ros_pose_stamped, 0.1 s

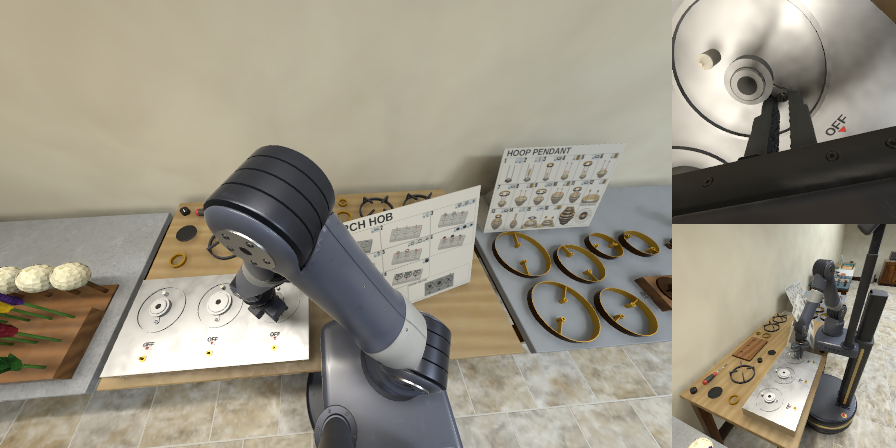R 219 317 79, 0 -1 -100, -66 -75 1, 12. Base. Camera 14 149 778, 59 -5 -81, -9 -100 0
pose: {position: {x: 0.2187, y: 0.3169, z: 0.0794}, orientation: {x: 0.935, y: -0.354, z: 0.001, w: 0.004}}
gripper: {position: 0.0123}
base: {forward: 0.0000, left: 0.0000, turn_left: 0.000}

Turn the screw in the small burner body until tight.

pose: {position: {x: 0.2175, y: 0.3138, z: 0.0789}, orientation: {x: 0.993, y: -0.121, z: 0.000, w: 0.000}}
gripper: {position: 0.0223}
base: {forward: -0.0001, left: 0.0000, turn_left: 0.000}
